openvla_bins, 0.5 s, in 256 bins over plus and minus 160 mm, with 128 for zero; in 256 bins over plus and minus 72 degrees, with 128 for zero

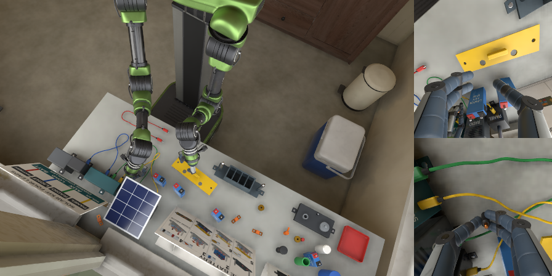R -329 176 1382, -5 37 93, 64 -70 32, 4, tips 0 -10 145, 12 11 146, -12 12 147. L -94 123 1332, -20 41 89, 46 84 -28, 34, tips 0 26 146, 12 -25 147, -12 -25 147. Base. Camera 2175, 8 -35 -93

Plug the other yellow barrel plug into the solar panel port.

127 130 132 128 128 128 0 128 128 128 128 128 128 128 128 128 128 128 128 128 128 128 69 128 128 128 128 128 128 128 128 128 128 128 128
